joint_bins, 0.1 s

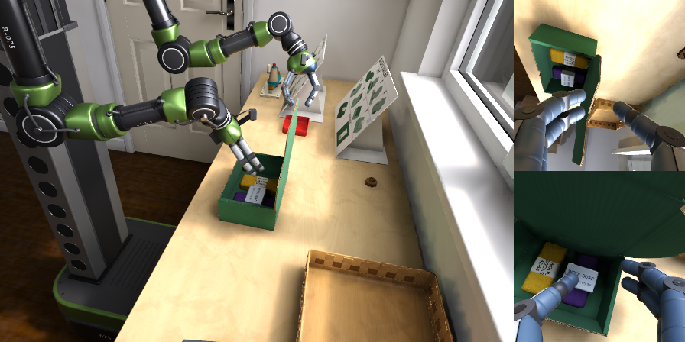R joints -13 -6 112 32 -82 69, 517 -75 176, 59 2 -80, 35 -91 23, 51, tips 0 -34 145, 12 34 147, -12 34 147. L joints 11 10 103 28 -70 -165, 601 187 250, 11 -57 -81, 98 19 -1, 33, tips 0 25 145, 12 -25 147, -12 -25 147. Torso joints 680. Base. Camera 650 -796 698, -14 79 -60, 98 21 5

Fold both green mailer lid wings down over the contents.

135 121 132 128 130 88 80 128 128 128 128 128 128 128 128 128 128 128 128 128 128 128 66 128 128 128 128 128 128 128 128 128 128 128 128 128
